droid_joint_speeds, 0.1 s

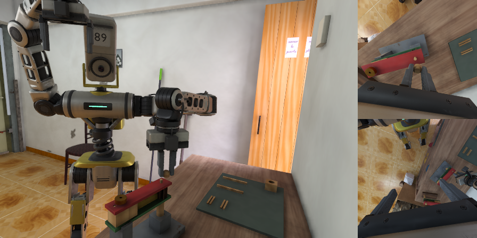R joints 156 3 -113 55 154 -115 53, 341 -26 1410, 0 0 -100, 0 100 0, 110. L joints 100 52 -91 94 96 -96 54, 471 270 1069, 0 0 -100, -21 98 0, 21. Torso joints 457. Base. Camera 989 213 1311, -97 16 -17, 16 99 5

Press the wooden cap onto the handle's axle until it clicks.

[0.00, 0.00, 0.00, 0.00, 0.00, 0.00, 0.00, 0.00, -0.06, 0.03, 0.00, 0.25, -0.02, 0.06, 0.21, 1.00, 0.000, 0.000, 0.000, 0.00]
